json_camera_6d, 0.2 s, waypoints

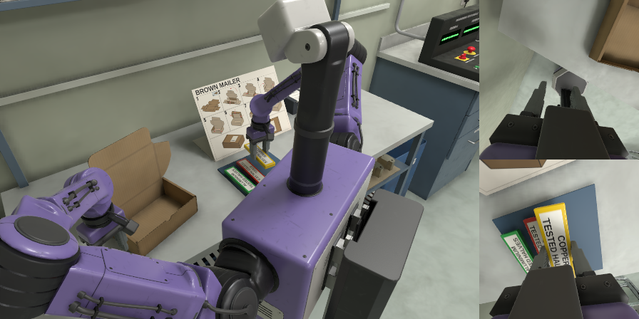R 76 -22 1308, 0 79 61, 87 -30 38, 44. L -307 227 822, 1 80 61, 57 -50 65, 49. Base. Camera 856, -1 -79 -61
{"right": {"position": [0.076, -0.022, 1.308], "rotation": [-0.486, -0.535, 0.691, 0.874, -0.298, 0.385], "gripper": 0.044}, "left": {"position": [-0.307, 0.227, 0.822], "rotation": [-0.823, -0.339, 0.456, 0.569, -0.502, 0.652], "gripper": 0.049}, "base": [0.000, 0.000, 0.000]}

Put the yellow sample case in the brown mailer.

{"right": {"position": [-0.004, 0.005, 1.240], "rotation": [-0.830, -0.342, 0.440, 0.557, -0.508, 0.656], "gripper": 0.034}, "left": {"position": [-0.309, 0.227, 0.822], "rotation": [-0.825, -0.345, 0.448, 0.565, -0.503, 0.654], "gripper": 0.049}, "base": [0.000, 0.000, 0.001]}
